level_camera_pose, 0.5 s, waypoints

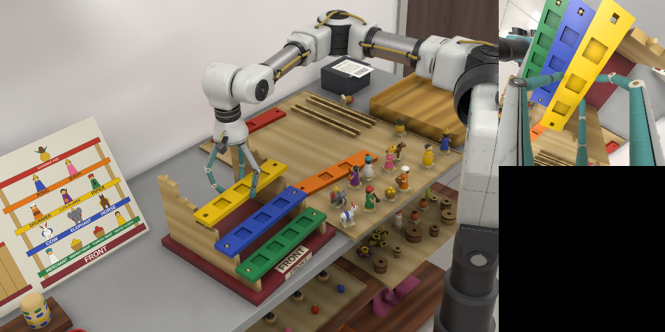R -108 857 1130, 0 100 -1, -74 1 68, 65, tips 0 -46 199, 30 18 199, -30 19 199. Base. Camera 1028, -5 57 82, 100 9 0
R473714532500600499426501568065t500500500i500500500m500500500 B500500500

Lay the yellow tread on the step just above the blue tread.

R472717533500600499427501568050t500518497i499488499m501488499
